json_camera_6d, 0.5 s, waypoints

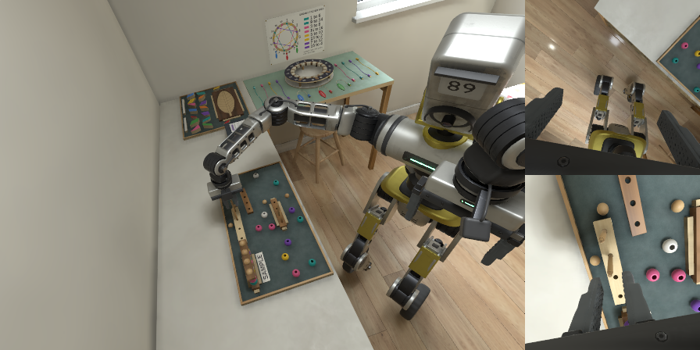R -114 107 969, 16 67 72, 95 -30 7, 24. L 308 97 435, 15 68 72, -67 -47 58, 110. Base. Camera 891, -15 -68 -72
{"right": {"position": [-0.114, 0.107, 0.969], "rotation": [-0.266, -0.675, 0.688, 0.951, -0.299, 0.075], "gripper": 0.024}, "left": {"position": [0.308, 0.097, 0.435], "rotation": [-0.732, 0.564, -0.382, -0.665, -0.471, 0.580], "gripper": 0.110}, "base": [0.000, 0.000, 0.000]}

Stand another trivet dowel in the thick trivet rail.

{"right": {"position": [-0.109, 0.140, 1.005], "rotation": [-0.266, -0.676, 0.688, 0.953, -0.294, 0.080], "gripper": 0.024}, "left": {"position": [0.308, 0.097, 0.435], "rotation": [-0.732, 0.564, -0.382, -0.665, -0.471, 0.579], "gripper": 0.110}, "base": [0.000, 0.000, 0.000]}
